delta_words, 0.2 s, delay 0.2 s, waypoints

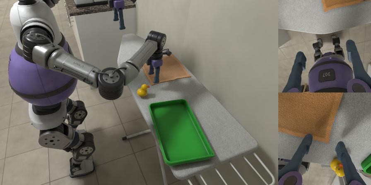R 78 635 820, -1 100 0, 30 1 -95, 60. L -105 431 1014, 0 100 0, 36 0 -93, 100. Camera 1563, 0 68 74, 100 0 0

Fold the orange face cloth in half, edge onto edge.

R left 1 down 30 tipright 1 close 16 L right 0
